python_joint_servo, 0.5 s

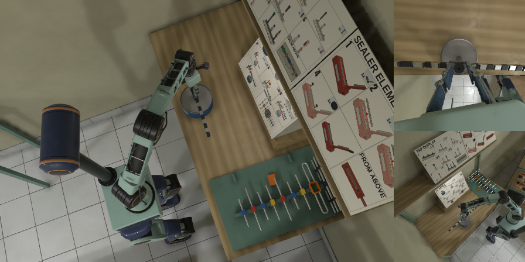R joints -30 35 22 83 -14 65 -141, 426 390 195, 1 -1 -100, 26 -97 1, 39. Torso joints 388. Base. Camera 370 -372 1782, 0 33 -94, 94 -32 -11
arm.servo_j([-0.526, 0.605, 0.381, 1.441, -0.244, 1.142, -2.459])
arm.gripper.move(0.039)
torso.move(0.388)
base.move(0.000, 0.000, 0.000)

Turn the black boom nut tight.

arm.servo_j([-0.526, 0.605, 0.382, 1.440, -0.243, 1.143, -2.460])
arm.gripper.move(0.000)
